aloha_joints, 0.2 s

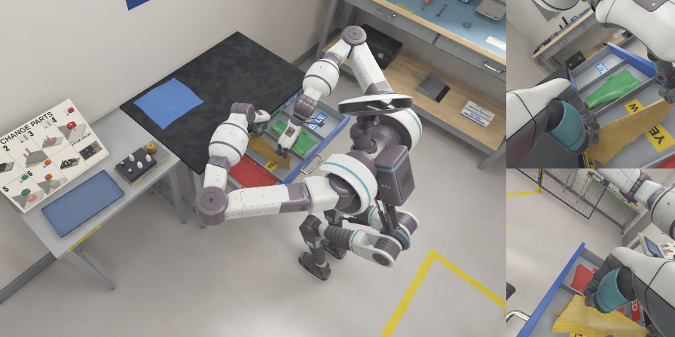R joints 139 35 -100 139 84 -44 18, 419 92 874, 0 0 -100, -1 100 0, 0, tips 19 51 153, 29 65 155, 5 56 152. L joints 124 55 -85 122 106 -59 -28, 591 78 875, 1 -1 -100, -1 100 -1, 0, tips 21 -40 152, 31 -57 153, 7 -55 151. Torso joints 277. Base. Camera -5 928 2158, 31 -44 -84, -75 -66 7
[2.156, 0.967, -1.486, 2.124, 1.856, -1.024, -0.484, 0.00, 0.021, -0.040, 0.152, 0.031, -0.057, 0.153, 0.007, -0.055, 0.151, 2.420, 0.612, -1.748, 2.429, 1.463, -0.774, 0.307, 0.00, 0.019, 0.051, 0.153, 0.029, 0.065, 0.155, 0.005, 0.056, 0.152, 0.277, 0.000, 0.000, 0.000]

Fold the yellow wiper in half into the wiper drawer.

[2.163, 0.993, -1.468, 2.122, 1.886, -1.051, -0.507, 0.00, 0.025, -0.067, 0.143, 0.029, -0.041, 0.145, 0.007, -0.051, 0.149, 2.429, 0.575, -1.724, 2.410, 1.477, -0.783, 0.329, 0.00, 0.025, 0.082, 0.140, 0.029, 0.041, 0.145, 0.007, 0.051, 0.150, 0.277, 0.000, 0.000, 0.000]
